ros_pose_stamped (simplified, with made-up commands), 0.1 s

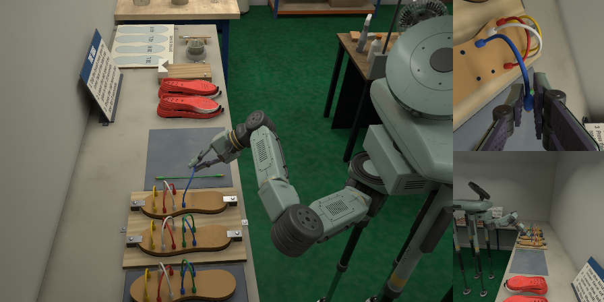R 712 -169 155, 77 -6 -64, 57 -40 72, 10. Base. Camera 736 752 1027, -9 -74 -66, -99 10 3
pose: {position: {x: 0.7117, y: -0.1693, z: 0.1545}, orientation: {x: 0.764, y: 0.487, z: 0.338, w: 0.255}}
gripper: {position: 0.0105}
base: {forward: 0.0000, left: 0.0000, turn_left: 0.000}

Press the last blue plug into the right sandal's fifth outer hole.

pose: {position: {x: 0.7118, y: -0.1626, z: 0.1401}, orientation: {x: 0.830, y: 0.316, z: 0.406, w: 0.216}}
gripper: {position: 0.0000}
base: {forward: 0.0000, left: -0.0001, turn_left: 0.000}
